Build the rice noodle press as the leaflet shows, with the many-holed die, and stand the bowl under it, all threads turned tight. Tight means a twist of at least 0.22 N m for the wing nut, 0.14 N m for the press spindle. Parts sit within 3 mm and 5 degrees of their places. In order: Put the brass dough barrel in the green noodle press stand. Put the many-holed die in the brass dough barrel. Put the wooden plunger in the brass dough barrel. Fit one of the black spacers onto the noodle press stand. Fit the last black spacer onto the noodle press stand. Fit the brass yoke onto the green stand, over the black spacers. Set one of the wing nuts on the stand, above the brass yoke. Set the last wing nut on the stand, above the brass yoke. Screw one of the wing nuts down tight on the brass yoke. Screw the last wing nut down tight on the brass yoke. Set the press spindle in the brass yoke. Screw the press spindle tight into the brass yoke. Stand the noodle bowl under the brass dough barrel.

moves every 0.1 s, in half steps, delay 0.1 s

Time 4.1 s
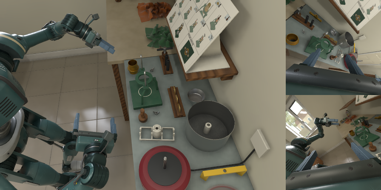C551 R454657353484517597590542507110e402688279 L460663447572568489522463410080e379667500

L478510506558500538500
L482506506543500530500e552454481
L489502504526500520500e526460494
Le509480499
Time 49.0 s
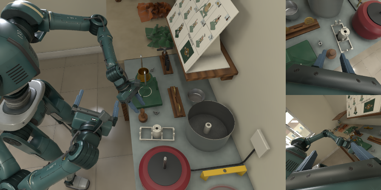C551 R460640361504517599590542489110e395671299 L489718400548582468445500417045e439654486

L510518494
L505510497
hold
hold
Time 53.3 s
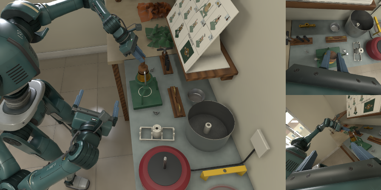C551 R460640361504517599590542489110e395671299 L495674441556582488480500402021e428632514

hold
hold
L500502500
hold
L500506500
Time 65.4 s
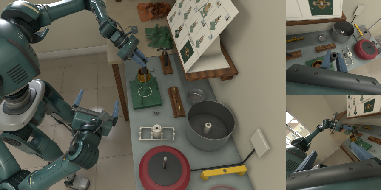C551 R460640361504517599590542489110e395672299 L498669426567569473463500407019e431633510

L500556500
L500556500
L500556500
L500554500
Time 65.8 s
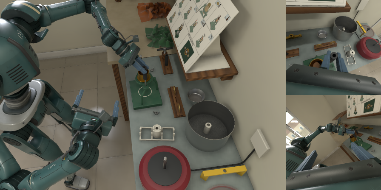C551 R460640361504517599590542489110e395671299 L498680426567569473463500407019e431638510

L500552500
L500542500
L500528500
L500514500
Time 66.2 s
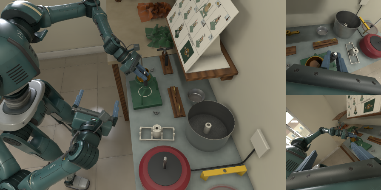C551 R460640361504517599590542489110e395671299 L498690426567569473463500407019e430642509

hold
hold
L500502500500500500514
hold
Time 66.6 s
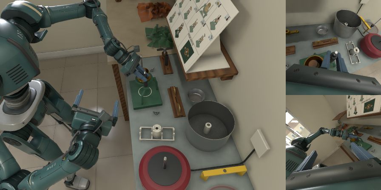C551 R460640361504517599590542489110e395671299 L498691426567569473463500407023e430643509

hold
hold
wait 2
L493490504
L477470509
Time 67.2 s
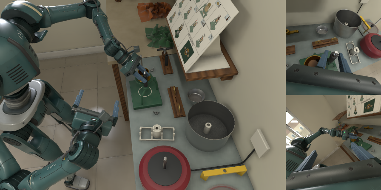C551 R460640361504517599590542489110e395672299 L498691426567569473463500407033e430642510

L468456512
L466456513
L476468510
L489484504
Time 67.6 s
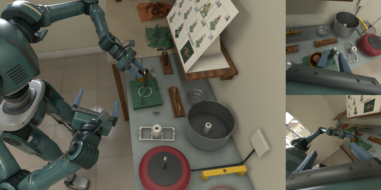C551 R460640361504517599590542489110e395671299 L492683429568569473463500407033e427639514

hold
L500500500
hold
L492502510499496503500
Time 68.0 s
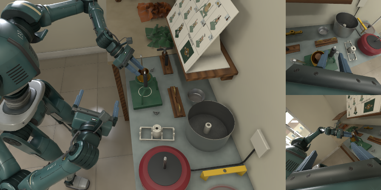C551 R460640361504517599590542489110e395672299 L491682429567569473463500407033e427638514

L476502530498490508500
L466510555496486509500
L460524577494482510500
L465538590496480512500
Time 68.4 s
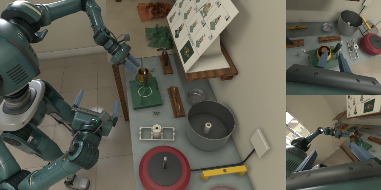C551 R460640361504517599590542489110e395672299 L485684439565572477472496404033e420638521

L476544596497478511500
L490548597498478508500
L506548596497476507500
L527546593500476504500
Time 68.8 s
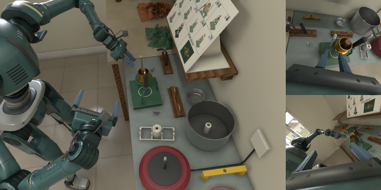C551 R460640361504517599590542489110e395672299 L483694459564576486488492401033e408638530

L545544587502476503500
L560542581503476501500
L569540573505476497500
L578536568506478494500e532510479
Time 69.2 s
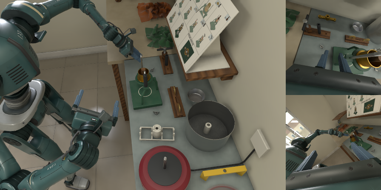C551 R460640361504517599590542489110e395672299 L494703476564576499505494400033e408640529

L582534563506478494500
L584532559508478493500
L581534554508480493500
L574530547507482491500
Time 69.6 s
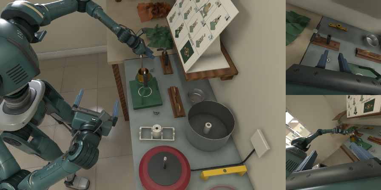C551 R460640361504517599590542489110e395671299 L512710489567573512520498402033e417643523

L560526534507484491500
L538518521506488494500
L517508509
hold
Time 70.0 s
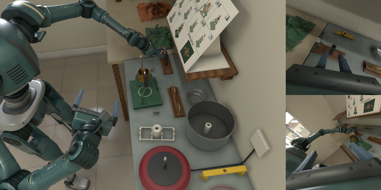C551 R460640361504517599590542489110e395671299 L520714494568570521529500404033e422647517

hold
hold
hold
L514514503501500497500
L527526507
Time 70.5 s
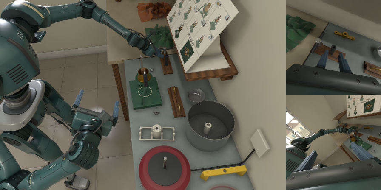C551 R460640361504517599590542489110e395671299 L521715494569570521529500404033e422648517

L533532508
L528526509
L523524507
L520520507
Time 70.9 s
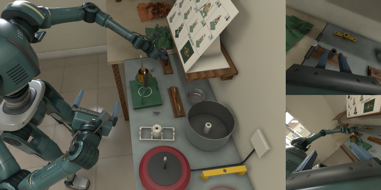C551 R460640361504517599590542489110e395671299 L527721496569569521529500404033e426651511

L517518506
L516516504
hold
hold
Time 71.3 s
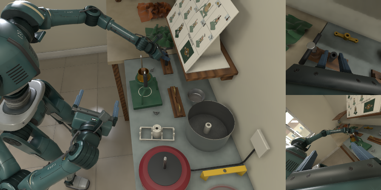C551 R460640361504517599590542489110e395671299 L531724497569569521529500404033e428653507

hold
L501500502500500500467
hold
hold
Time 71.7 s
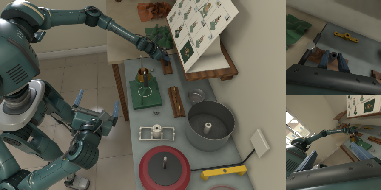C551 R460640361504517599590542489110e395671299 L531724497569569521529500404020e428653507

L498500501
hold
hold
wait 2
L500478500
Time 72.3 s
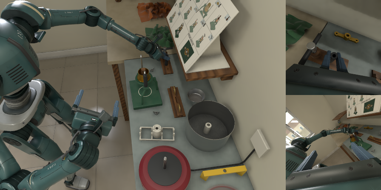C551 R460640361504517599590542489110e395671299 L530724497569569521529500404019e428653507

L499456498
L492440495499502498500
L480440486497504499500
L461438474497504499500
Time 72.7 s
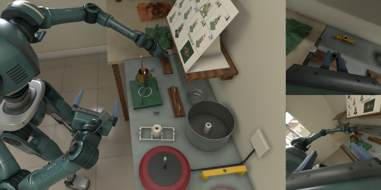C551 R460640361504517599590542489110e395671299 L529715497570569520528500404019e425648513

L442436462499506498500
L434434456500506500500
L433432454500506500500
L434432451500506500500
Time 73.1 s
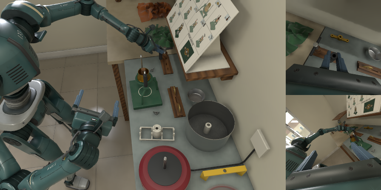C551 R460640361504517599590542489110e395671299 L517701489571569517524499403019e418642522

L434432451500506500500
L437432449
L439434448500504500500
L439434445501504502500
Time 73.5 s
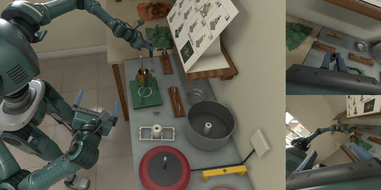C551 R460640361504517599590542489110e395671299 L504687479572568514520499402019e414637527

L440434443501504502500e504478500
L440436438501504502500e511478496
L442438437501504502500e519480489
L442440437
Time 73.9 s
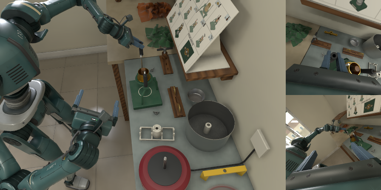C551 R460640361504517599590542489110e395671299 L491673467572569512517500401019e415633526

L447444438498502501500
L461454446498504501500
L475464459
L489480478
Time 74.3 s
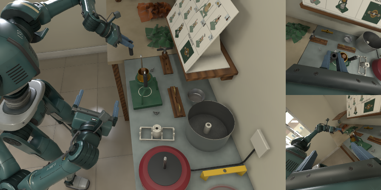C551 R460640361504517599590542489110e395671299 L481662456572569511515500401019e421630522

L498494492
L502500499
hold
hold
hold
